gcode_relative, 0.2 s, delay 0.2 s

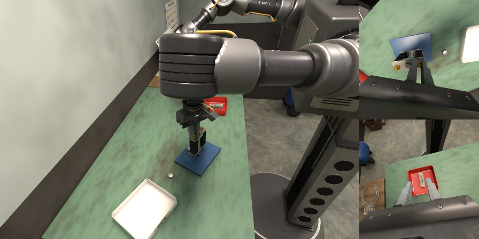R 483 -154 181, -64 -8 -77, -12 99 0, 36. L 447 244 155, 0 0 -100, 66 75 0, 11. Camera 299 743 640, 29 -73 -62, -94 -32 -7

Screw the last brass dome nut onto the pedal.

T2 G91 G1 X0.0 Y0.0 Z0.0 A0.0 B0.0 C-24.9 S0.0
